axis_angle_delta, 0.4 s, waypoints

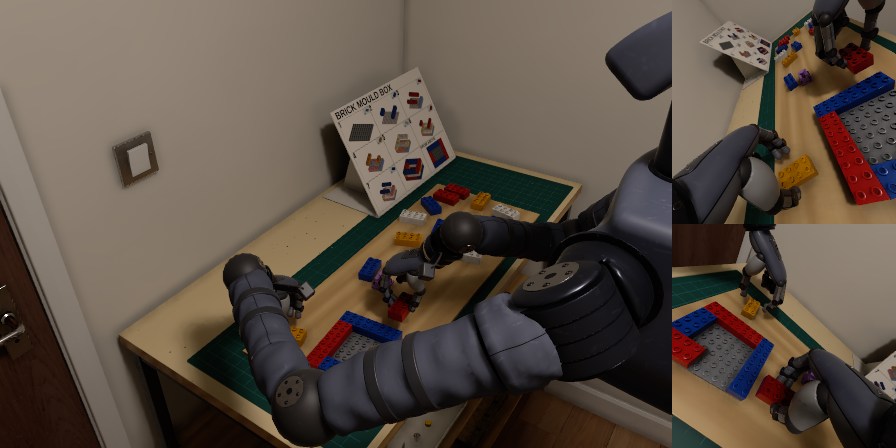R 461 -2 71, 0 -1 -100, 98 18 0, 26, tips 15 26 124, 24 66 125, 7 66 125, -10 43 56, -22 42 50. L 609 173 52, 0 0 -100, -40 92 0, 48, tips 15 -15 124, 24 -78 126, 6 -78 125, -10 -40 66, -22 -39 59. Camera -77 727 852, 58 -60 -55, -73 -68 -4

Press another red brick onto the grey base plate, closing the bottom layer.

right position: -2.2 8.6 -0.2; rotation: 0.83 0.11 -0.55 0.6; gripper: 1.1; thumb: 0.3 2.9 -1.0; index: -0.2 -1.5 -0.4; middle: -0.1 -1.5 -0.6; ring: 0.0 0.0 0.0; little: 0.1 -0.1 0.0
left position: 0.0 0.0 -0.1; gripper: 4.8; thumb: 0.0 0.0 0.0; index: 0.0 0.0 0.0; middle: 0.0 0.0 0.0; ring: 0.0 0.0 0.0; little: 0.1 -0.1 -0.2
